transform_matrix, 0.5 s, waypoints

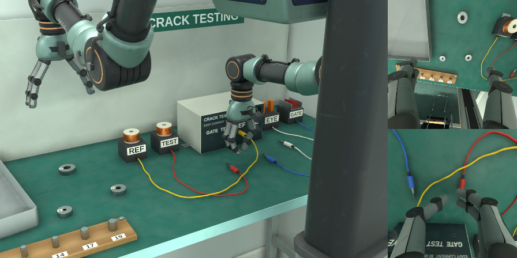R 410 -233 67, -1 0 -100, 6 100 0, 14, tips 0 -16 145, 12 14 146, -12 15 146. L 569 214 278, 0 0 -100, 0 -100 0, 126, tips 0 75 145, 12 -74 147, -12 -74 147. Base. Camera -446 597 616, 73 -57 -38, -61 -79 0
right matrix: -0.998 0.057 -0.012 0.410 0.057 0.998 0.003 -0.233 0.013 0.003 -1.000 0.067; gripper: 0.014; thumb: 0.000 -0.016 0.145; index: 0.012 0.014 0.146; middle: -0.012 0.015 0.146
left matrix: 1.000 0.000 -0.003 0.569 0.000 -1.000 0.001 0.214 -0.003 -0.001 -1.000 0.278; gripper: 0.126; thumb: 0.000 0.075 0.145; index: 0.012 -0.074 0.147; middle: -0.012 -0.074 0.147
base: 0.000 0.000 0.000

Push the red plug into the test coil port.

right matrix: -0.997 0.078 -0.002 0.395 0.078 0.997 0.001 -0.209 0.002 0.001 -1.000 0.047; gripper: 0.022; thumb: 0.000 -0.020 0.146; index: 0.012 0.019 0.147; middle: -0.012 0.019 0.147
left matrix: 1.000 0.000 -0.003 0.568 0.000 -1.000 -0.001 0.215 -0.003 0.001 -1.000 0.278
